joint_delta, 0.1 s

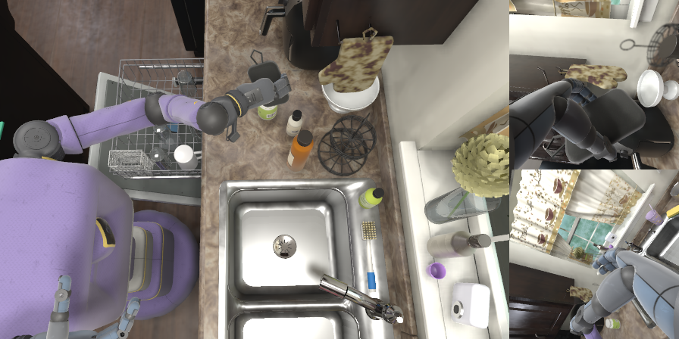R joints 118 37 -39 121 -110 90 -13, 360 -101 647, 43 89 12, 86 -37 -37, 83, tips 17 -11 104, 26 92 107, 7 92 107. L joints 75 28 -33 90 -10 -96 0, 633 388 382, 22 76 -61, -92 -5 -39, 76, tips 16 8 105, 26 -83 107, 7 -83 107. Torso joints 401. Camera 586 -75 1198, 1 28 -96, 100 -2 0

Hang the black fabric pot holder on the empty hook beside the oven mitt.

L523484468482519528437485t501481503i500517499m500510500
